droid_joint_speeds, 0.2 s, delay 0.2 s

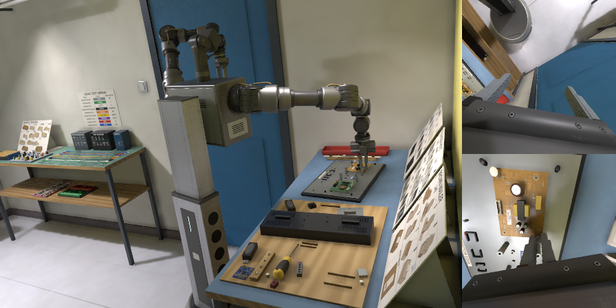R joints 81 51 -106 72 -67 1 -96, 538 -489 54, 0 0 -100, 47 -88 0, 11. L joints 157 31 -130 109 -76 51 128, 430 289 510, 0 0 -100, 44 90 0, 110. Torso joints 812. Base. Camera -1052 -1324 738, 64 71 -30, 70 -70 -15

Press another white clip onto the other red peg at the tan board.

[-0.04, -0.02, -0.01, -0.03, 0.04, 0.00, -0.01, 1.00, 0.00, 0.00, 0.00, 0.00, 0.00, 0.00, 0.00, 0.00, 0.000, 0.000, 0.000, 0.00]
